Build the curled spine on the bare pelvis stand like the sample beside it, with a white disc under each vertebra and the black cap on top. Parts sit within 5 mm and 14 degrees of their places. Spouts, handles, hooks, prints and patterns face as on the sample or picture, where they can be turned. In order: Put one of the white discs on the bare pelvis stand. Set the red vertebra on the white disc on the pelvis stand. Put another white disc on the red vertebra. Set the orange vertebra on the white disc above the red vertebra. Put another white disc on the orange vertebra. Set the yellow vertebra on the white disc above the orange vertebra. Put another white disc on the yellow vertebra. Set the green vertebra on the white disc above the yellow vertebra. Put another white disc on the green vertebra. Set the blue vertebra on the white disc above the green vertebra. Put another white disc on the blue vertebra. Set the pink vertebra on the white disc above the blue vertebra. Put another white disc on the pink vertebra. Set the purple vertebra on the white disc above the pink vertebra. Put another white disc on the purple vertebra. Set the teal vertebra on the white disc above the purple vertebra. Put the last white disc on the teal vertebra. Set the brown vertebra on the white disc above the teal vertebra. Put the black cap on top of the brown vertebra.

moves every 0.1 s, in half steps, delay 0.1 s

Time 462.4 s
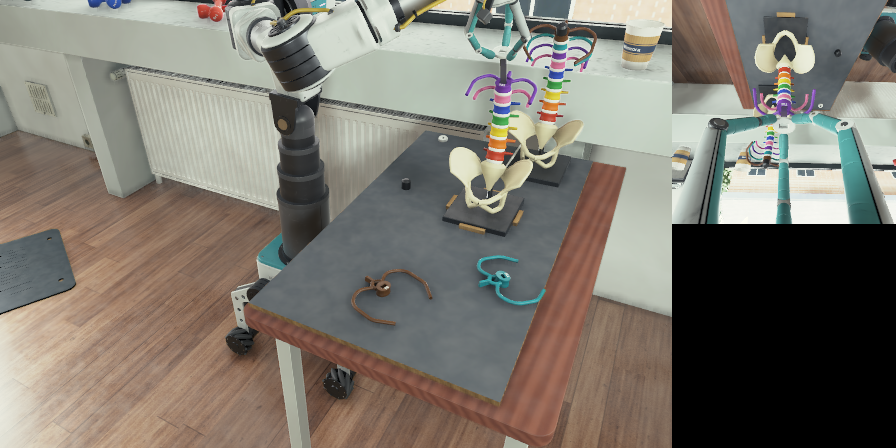C534 R580577518527584547443474578027t500481699i517510699m482510700e485560468

R500508510i497497498m505498498
R503510510
R503512510
R504514512
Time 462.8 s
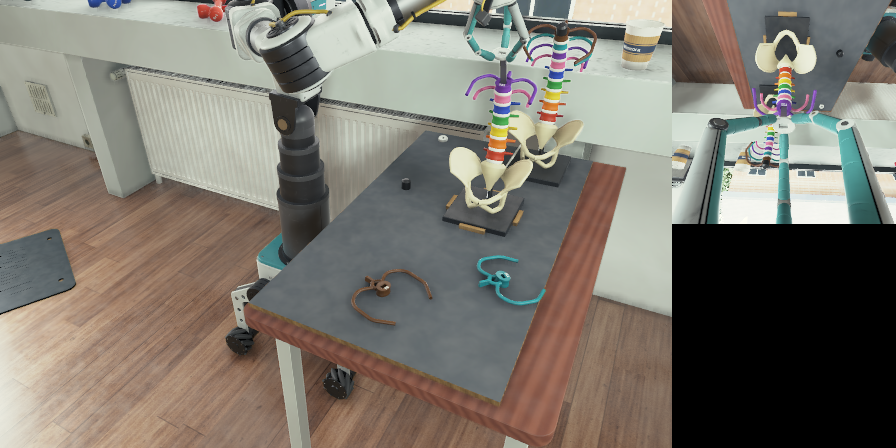C534 R580578519528584547443476578027t500480699i517510699m483510700e484560468

R504514512498500501500
R506516515496500501500
R507522520492500503500
R511530525489500505500
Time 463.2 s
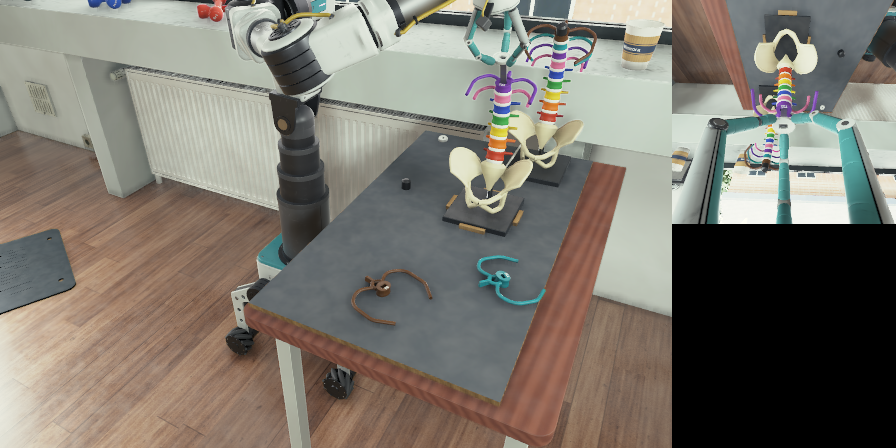C534 R581581520528584546443476579027t500480699i517509698m483510700e485561468

R511538529486500508500i497499500
R514540529484500509500
R511538529484500509500
R511532525486500508500
